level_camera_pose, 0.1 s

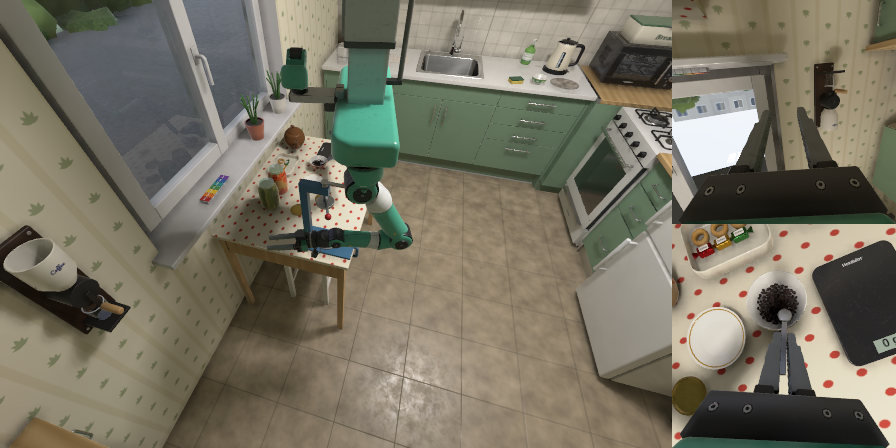R -39 1082 1492, -45 87 22, 66 15 74, 8. L -244 888 698, -99 10 -2, 2 0 -100, 38. Base. Camera 1174, 0 75 67, 100 0 0
R490771623455587522566515574008 L439722425401510498502500400038 B500500500

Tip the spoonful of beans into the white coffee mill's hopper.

R489772625459590514572522566000 L439722424
